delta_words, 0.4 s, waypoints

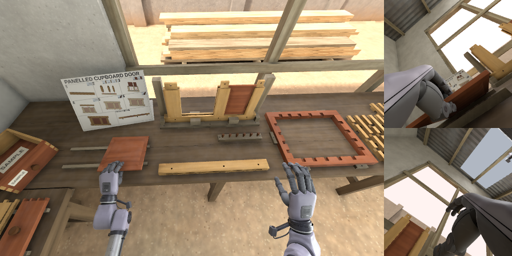R 317 521 182, -5 17 98, -1 -99 17, 79, tips 15 0 124, 25 93 125, 5 94 125, -15 94 122, -37 92 108. L -340 691 284, -3 41 91, 1 91 -41, 10, tips 14 -27 124, 21 -52 125, 5 -52 125, -11 -51 122, -28 -49 109. Base. Head -3 54. Camera 752, 0 81 59, 100 0 0

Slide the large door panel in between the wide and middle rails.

R away 1 open 1t500500500i500501500m500501499r500500500l499501500 L left 2 up 58 away 34 tipnear 13 cw 1 close 10t508451473i498527485m500515492r500507496l500501500 B500500500 E499500
